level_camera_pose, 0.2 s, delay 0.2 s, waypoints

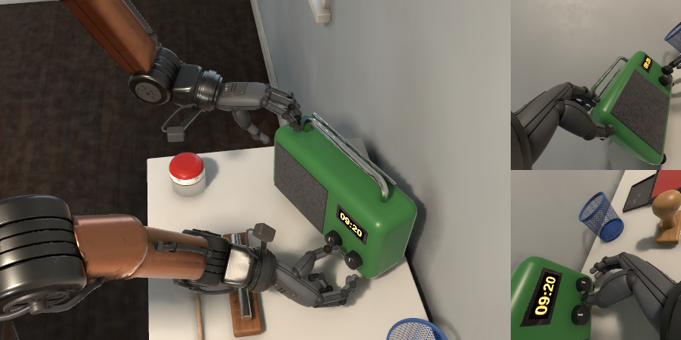R 126 743 485, 81 10 57, 46 49 -74, 35, tips 13 15 104, 20 63 105, 5 63 105, -8 34 55. L 35 653 685, 63 77 -11, -76 64 13, 48, tips 13 -9 104, 18 -69 105, 3 -70 105, -10 -70 102. Camera 801, 0 74 68, 100 1 0
R532686371581510557546549426035t500500500i500500500m500500500r500500500 L509663421563577489424564513048t500500500i500500500m500500500r500500500

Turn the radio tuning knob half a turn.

R531686371582510557546549426035 L509663421563577489424564513044i500505500m500505500r500505500
